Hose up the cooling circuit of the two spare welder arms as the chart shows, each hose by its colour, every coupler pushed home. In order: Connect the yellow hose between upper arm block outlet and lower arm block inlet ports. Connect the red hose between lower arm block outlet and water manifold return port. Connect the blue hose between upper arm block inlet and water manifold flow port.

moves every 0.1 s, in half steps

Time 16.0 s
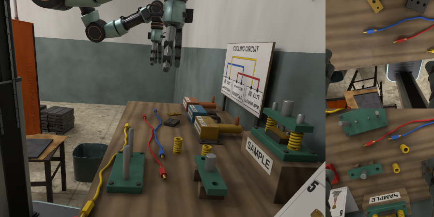C515 R505508400500600500517500599126t500425646i512574647m488574647e428467409 L493516532500600500483500401126t500575645i512426647m488426647e419484546

R498498500 L498498500
hold
hold
R496498498
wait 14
Rt500501500i500499500m500499500 Lt500499500i500501500m500501500
R492502492500508498500t500509500i500491500m500491500 L498498496500506496500t500491500i500509500m500509500
R486508482500516496500t500512500i500488500m500488500 L498500494500512494500t500488500i500512500m500512500
R480514472500524494500t500511500i500489500m500489500 L496500490498520492500t500489500i500511500m500511500
R476518464502530492500t500508499i500490499m500490499 L498500488498524490500t500492500i500511500m500511500
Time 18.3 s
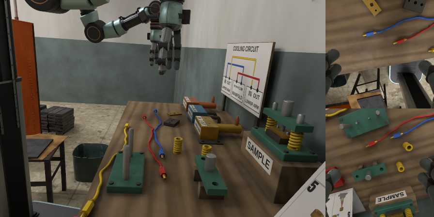C515 R504509398502600500524500597111t500435646i512563647m488563647e425470407 L493516531503600500478500403112t500565646i512436647m488436647e418485546

R474520462502534490500t500506500i500489500m500489500 L498500488498528488500t500493500i500511500m500511500
R472520466502534490500t500506500i500489500m500489500 L496502488498530488500t500494500i500511500m500511500
R470520474504536490500t500506500i500488500m500488500 L494502488498532488500t500494500i500511500m500511500
R472518484506534490500t500507500i500489496m500489496 L490500488500532488500t500494499i500511496m500511496
R470518492506534490500t500508500i500489492m500489492 L486500490500534490500t500493499i500511492m500511492
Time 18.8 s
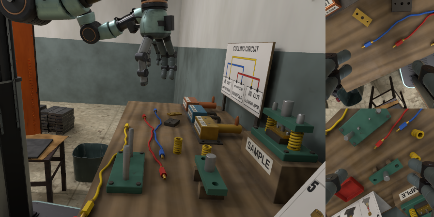C515 R497516389511599501555493583082t500446646i512545646m488545646e414478402 L493517527513599495450503414083t500554646i512454646m488454646e412487547

R470514496506534490500t500508500i500487485m500487485 L486500490500532490500t500492499i500513486m500513486
R466512494508536490500t500509497i500488487m500488487 L484500488502534490500t500491497i500512487m500512487
R464510492508536490500t500509493i500489492m500489492 L482500488502534492500t500491494i500511492m500511492
R462508490508534488500t500509490i500491497m500491497 L480498488502536492500t500491491i500510497m500510497
R462506490508532490500t500512486i500495499m500495499 L480498488502534492500t500487487i500503499m500503499
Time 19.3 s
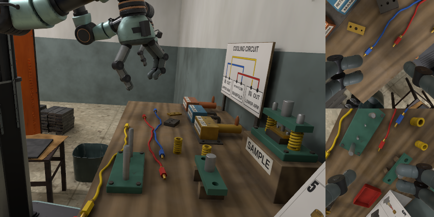C515 R489519388521598502577482561050t500460640i512527631m488527631e401485399 L489517524519598492426509434051t500540640i512472631m488472631e406488549

R460504490510534490500t500511490i500496500m500496500 L480498486502534490500t500489490i500504499m500504499
R458500492510534490500t500509494i500498500m500498500 L482496486502534488500t500491494
R458498496510532490500t500506498 L482496486504536488500t500494498
R458496500510530492500t500505500 L484494486504534488500t500495500
R458494502512528492500t500499502i500497499m500497499 L486492486502534488500t500503502i500503500m500503500
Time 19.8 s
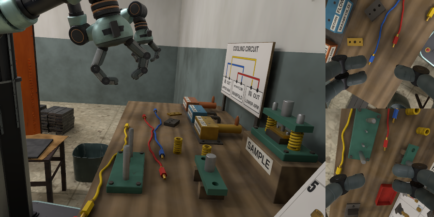C515 R478519386531595503590470533033t500474629i512523631m488523631e386489394 L485517521526596487410519461033t500526630i512476630m488476630e399489549

R456490506512528492500t500502500i500499500m500499500 L484492486502534486500t500498500i500501500m500501500
R456488510512528492500i500501500m500501500 L484492484504534486500
R454486514514526492500i500501500m500501500 L482490484504534486500
R454484516516524492500 L484488484504534486500
R454484520516524494500 L482488484504534484500
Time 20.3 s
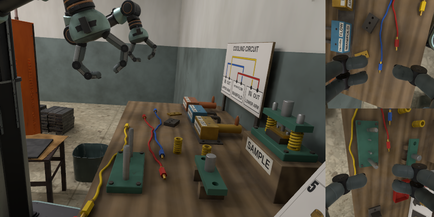C515 R467516389539592506592461506030t500475629i512523630m488523630e370490390 L481515516533593481405531491030t500525630i512477630m488477630e392489551

R456482522516522494500 L484488486504530484500
R458482522516520494500 L484490488506528486500
R466484518512516496500 L488490490504524490500
R474490514510512498500 L490492490502518492500
R486494508
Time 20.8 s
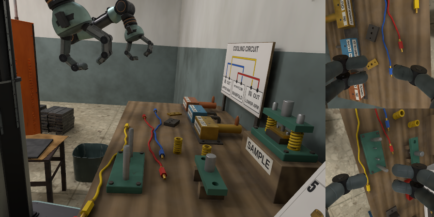C515 R458512394544589510589458485030t500475629i512523630m488523630e358489387 L478512513538589476410542515030t500525630i512477630m488477630e387489551

hold
hold
hold
hold
hold
R496496500 L496496502
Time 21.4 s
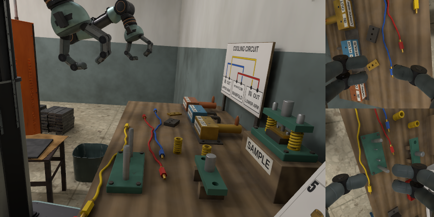C515 R458512394544589510589458485030t500475629i512523630m488523630e358488386 L478512513538589476411542515030t500525630i512477630m488477630e386489551

R496496500 L494496502
hold
hold
hold
B501497500
B505487501
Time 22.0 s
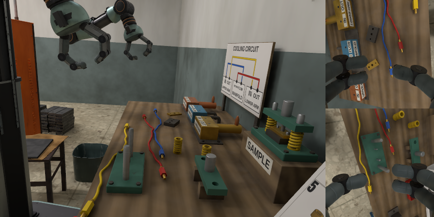C515 R457512394544589510589458485030t500475629i512523630m488523630e358488385 L478512513538589476411542515030t500525630i512477630m488477630e386489552

B511473503
B516460505
B520451506
L502498486 B522444506
B523443506
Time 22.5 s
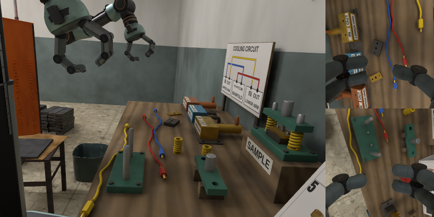C515 R463512377544589511590458486030t500475629i512523630m488523630e364488363 L481512496539589476411542514030t500525630i512477630m488477630e390489529

B521446506
B519454505
B514464504
B510476503
hold
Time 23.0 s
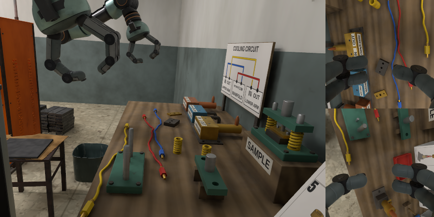C515 R471512351543589512590458488030t500475629i512523630m488523630e371488340 L487512470539589477410542512030t500525630i512477630m488477630e394489507

hold
hold
hold
hold
hold
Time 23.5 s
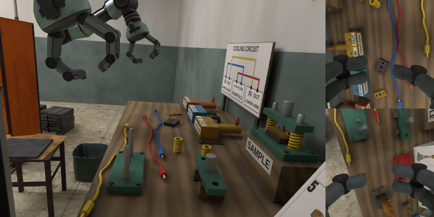C515 R470512353544589512590458488030t500475629i512523630m488523630e371488340 L487512472539589477410542512030t500525630i512477630m488477630e394489507

hold
hold
hold
hold
R498500502 L498502502
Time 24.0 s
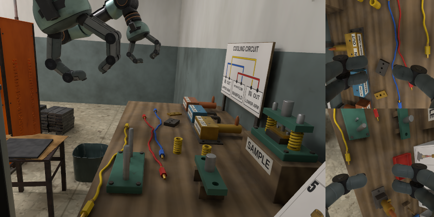C515 R471512352544589512590458488030t500475629i512523630m488523630e371488340 L487512471539589477410542512030t500525630i512477630m488477630e394489507

R498512500e502512500 L498510500e502512498
R498526498e502528500 L498524498e502528500
R498538498e502540500 L498538498e502540500
R498546500e498542502 L500546500e498542498
R498550502e496544504 L498550502e496542498
